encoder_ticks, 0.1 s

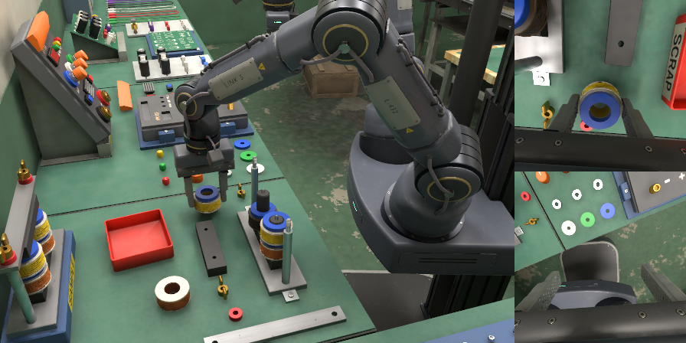R joints -26 9 7 99 -18 84 36, 360 -112 233, 0 0 -100, 0 -100 0, 110. L joints -9 38 4 92 -26 58 135, 500 137 38, 0 0 -100, 95 30 0, 55. Torso joints 397. Base. Camera 378 906 604, 2 -84 -55, -100 -2 0
1755,2149,2123,3169,1843,3004,2457,110,1943,2483,2092,3091,1749,2705,3589,55,397,0,0,2048

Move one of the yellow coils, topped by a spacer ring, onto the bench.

1755,2149,2123,3169,1844,3004,2457,110,1946,2500,2085,3099,1743,2676,3593,46,397,0,0,2048
